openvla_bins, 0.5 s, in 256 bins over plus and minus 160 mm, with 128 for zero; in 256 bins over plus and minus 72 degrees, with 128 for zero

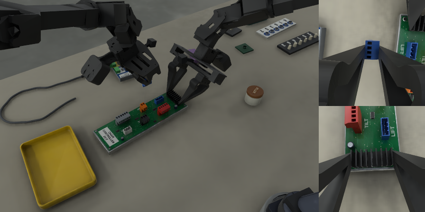R 42 -26 690, -49 82 29, -61 -56 56, 44. L -37 -61 694, 21 54 81, 60 58 -54, 14. Camera 506, 1 -69 -72

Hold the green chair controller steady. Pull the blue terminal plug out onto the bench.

128 128 128 128 128 128 129 126 141 144 126 128 129 15
